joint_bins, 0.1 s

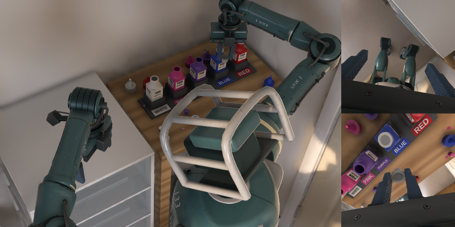R joints 45 122 -40 105 -67 93 -124, 246 -551 153, -1 -1 -100, -89 -46 2, 25. L joints 137 24 -97 98 -46 97 -106, 348 58 274, 0 0 -100, 0 -100 0, 110. Torso joints 266. Base. Camera -120 653 1336, 27 -59 -77, -89 -45 3

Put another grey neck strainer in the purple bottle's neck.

114 116 147 122 123 133 135 48 128 128 128 128 128 128 128 255 128 128 128 128
